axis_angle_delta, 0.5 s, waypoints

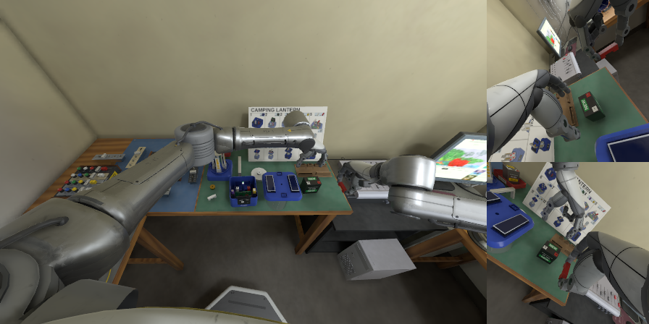R 541 -312 183, 0 0 -100, 98 20 0, 22, tips 14 24 134, 17 76 136, 7 49 68, -12 47 60. L 657 -211 161, 0 2 -100, -31 95 2, 82, tips 11 -2 134, 26 -100 135, 7 -101 135, -11 -44 71. Base. Head 8 46. Camera 136 8 684, 69 10 -72, 14 -99 0

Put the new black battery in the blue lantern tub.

right position: 0.0 0.0 0.0; rotation: -0.43 0.23 0.87 0.5; gripper: 0.7; thumb: -0.2 1.2 -0.2; index: 0.1 -1.3 -0.3; middle: 0.0 0.0 0.0; ring: 0.0 -0.1 0.0
left position: -1.8 -3.9 -5.3; rotation: -0.10 -0.05 -0.99 5.6; gripper: 8.2; thumb: 0.0 0.0 0.0; index: 0.0 0.0 0.0; middle: 0.0 0.0 0.0; ring: 0.0 0.0 -0.1
base: 0.0 0.0 0.0
head: -0.2 0.3
